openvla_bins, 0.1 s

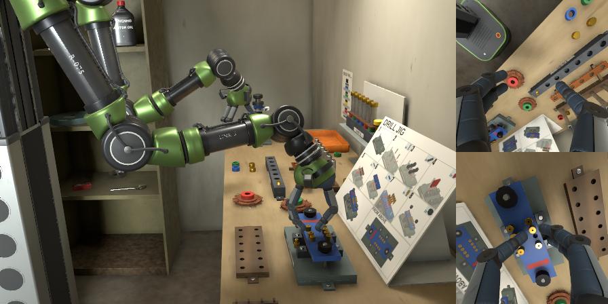R 191 163 954, -2 99 15, -96 -6 27, 24, tips 0 -16 145, 12 19 146, -12 32 147. L 42 -69 1375, 5 96 29, 75 -22 63, 78, tips 0 48 146, 12 -47 147, -12 -47 147. Base. Camera 531, -4 -96 -29

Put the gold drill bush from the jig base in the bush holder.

128 125 127 128 128 128 49 128 128 128 128 128 128 128 128 128 128 128 128 128 128 128 159 128 128 128 128 128 128 128 128 128 128 128 128
